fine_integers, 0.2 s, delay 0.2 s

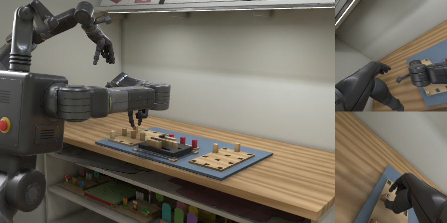R 631 -69 65, 0 0 -100, 98 -20 0, 13, tips 15 27 125, 15 66 126, 6 44 74, -10 40 66, -21 39 60. L 514 18 345, 0 0 -100, -100 0 0, 96, tips 15 12 123, 21 -106 124, 4 -106 125, -13 -107 122, -28 -104 102. Base. Camera -835 -1013 466, 87 46 -19, 47 -88 2
63147,-6942,6524,-24307,-19890,11,1299,1500,2667,12459,1490,6570,12568,630,4362,7442,-1020,4023,6575,-2116,3927,5958,51387,1828,34522,22213,-22194,-30,9600,1506,1199,12309,2108,-10566,12423,399,-10620,12530,-1253,-10689,12155,-2813,-10439,10221,0,0,0

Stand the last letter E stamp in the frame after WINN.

63118,-6933,5420,-24307,-19887,20,0,1506,3515,12470,1624,5618,12572,623,4375,7466,-1028,4020,6583,-2080,3932,5965,51404,1828,34510,22223,-22205,-42,9600,1506,1198,12309,2108,-10566,12423,399,-10620,12530,-1253,-10689,12155,-2813,-10439,10221,1,-4,-3
